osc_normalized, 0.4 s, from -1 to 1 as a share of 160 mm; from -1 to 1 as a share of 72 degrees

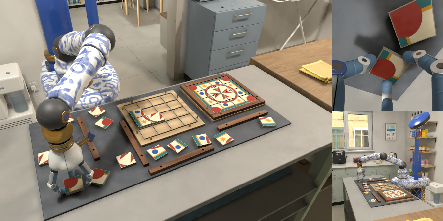R 616 -126 33, 0 -1 -100, 100 -8 0, 51, tips 0 -28 146, 32 17 147, -31 17 147. Base. Camera 1181 -119 680, -70 37 -61, 46 89 1

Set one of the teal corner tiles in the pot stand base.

[-0.119, 0.325, 0.189, 0.003, 0.028, 0.234, 0.50, 0.000, -0.009, 0.007, 0.007, 0.007, 0.001, -0.012, 0.009, 0.007, 0.000, 0.000, 0.000]
